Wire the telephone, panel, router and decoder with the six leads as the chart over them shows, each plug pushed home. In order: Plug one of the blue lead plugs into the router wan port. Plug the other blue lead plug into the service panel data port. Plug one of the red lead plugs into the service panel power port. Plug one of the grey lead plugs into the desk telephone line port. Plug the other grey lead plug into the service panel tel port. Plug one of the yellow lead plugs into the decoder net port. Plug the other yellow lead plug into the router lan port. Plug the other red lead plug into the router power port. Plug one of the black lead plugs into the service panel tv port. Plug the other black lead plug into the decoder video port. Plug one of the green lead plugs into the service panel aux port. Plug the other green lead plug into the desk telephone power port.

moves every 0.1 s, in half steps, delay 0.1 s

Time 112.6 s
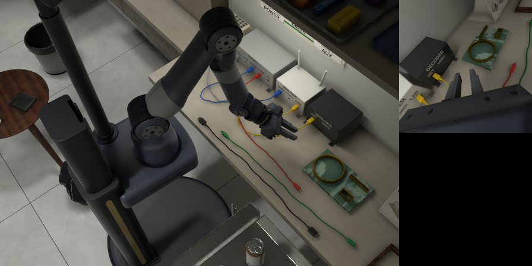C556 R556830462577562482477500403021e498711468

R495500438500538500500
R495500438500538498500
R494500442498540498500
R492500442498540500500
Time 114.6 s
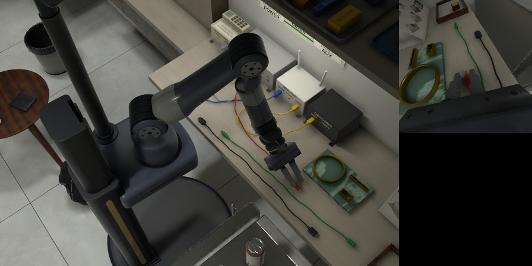C556 R555850426545561435418499443021e515729462

R500522498
R498510500
R498502500
hold
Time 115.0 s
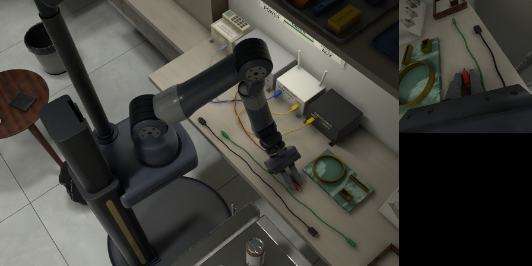C556 R555854426545561435418500443021e518734462

R500500500500500500479
hold
hold
hold
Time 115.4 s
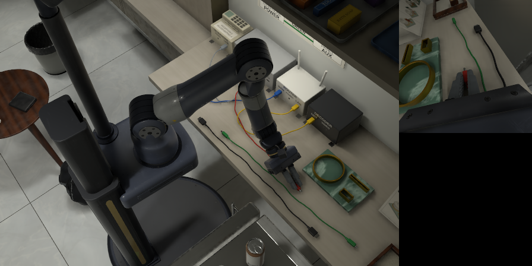C556 R555854426545561435418499443011e518734462

R498498498
hold
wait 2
R500488500
R498476500
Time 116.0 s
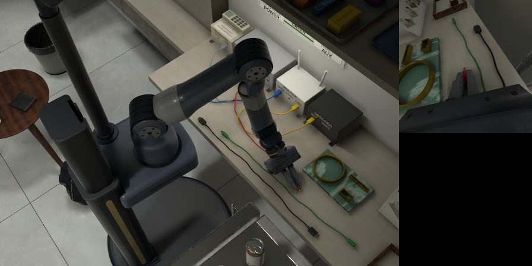C556 R555854426545561435418499443011e518734462

R498458502500498500500
R498442509500494500500
R497434523500482500500
R494438538500470500500
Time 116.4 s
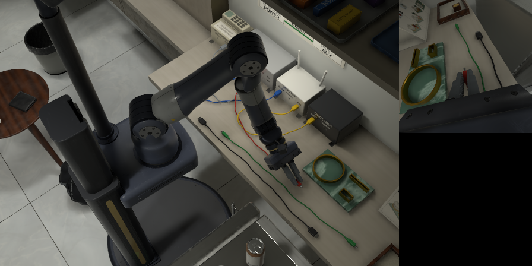C556 R555845427547561436419500441011e513726462

R494454548500464500500
R493472555500462500500
R494486557500462500500
R492492559500462500500
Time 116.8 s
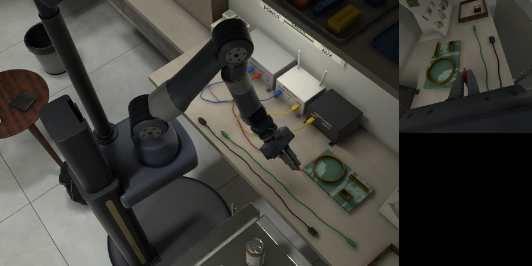C556 R554835436561561449437499423011e505716464

R491496561502462500500
R491498561502462500500
R491498561500460500500
R491496561500460500500
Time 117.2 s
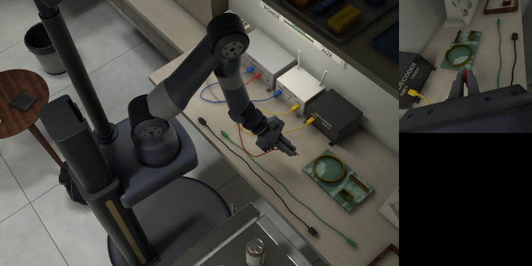C556 R553834450573561469461500408011e502714466

R489496562500460500500
R489498562502462500500
R488498560502462500500
R487498562500460500500
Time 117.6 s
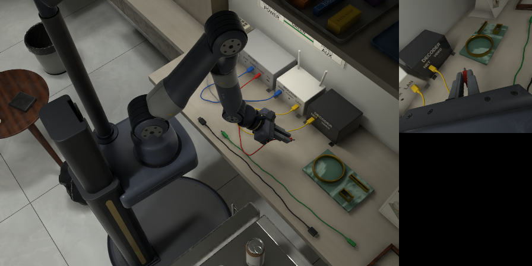C556 R550834463579561491489499401011e501713468

R487496562500462500500
R487496562500462500500
R487496562500460500500
R486498560502460500500
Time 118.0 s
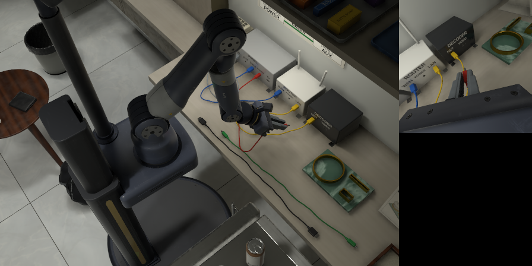C556 R548833477578561514518499402011e500713469

R486498560502460500500
R488498560500462502500
R491500565500464502500
R494504569500466500500
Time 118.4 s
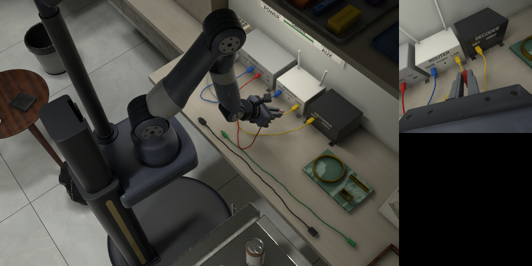C556 R545833491570561536546499411011e500712469

R506510566500476500500
R516514556500486500500
R516514535
R512508516
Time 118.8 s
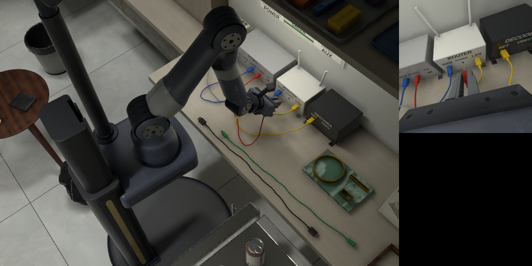C556 R546835505562562548561499421011e501715474

R505502505
hold
hold
R502512500502500500500
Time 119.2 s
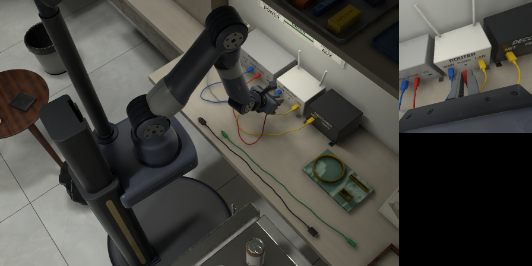C556 R548836507562562548562499421011e501716475

R507524503
R514534509
R517538513
R517524513
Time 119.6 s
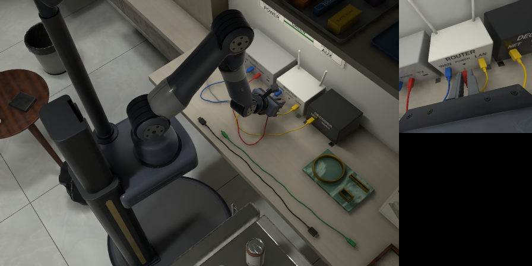C556 R550842509562561549562500421011e505721477

R512508510
R510500506
R510500506
R510500506
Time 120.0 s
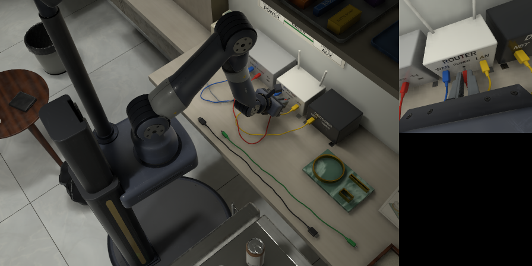C556 R553845511562561549562500421011e508725479

R508498507502500500500
R512498508502500498500
R514498509
R517498511502500498500
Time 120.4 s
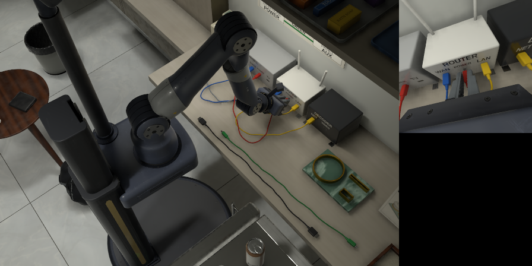C556 R554845512562561549562500422011e508725479

R519498512
R521496514503500495500
R519496512
R519496514503500495500
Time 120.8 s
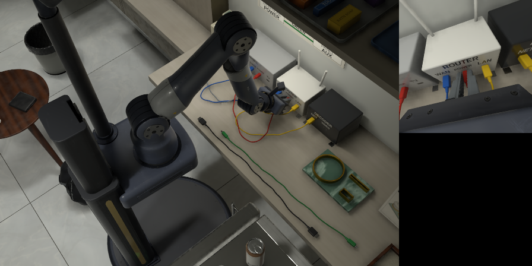C556 R555845513562561549562500422011e508725480

R519496512
R512496508
R507498503502500498500
R502498500
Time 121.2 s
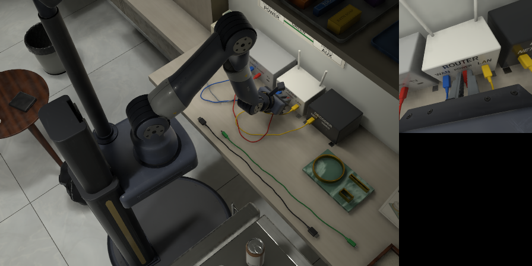C556 R555845513562561549562500421011e508725480

R497498497500500500500
R497498497
hold
hold
R497498497500500500518
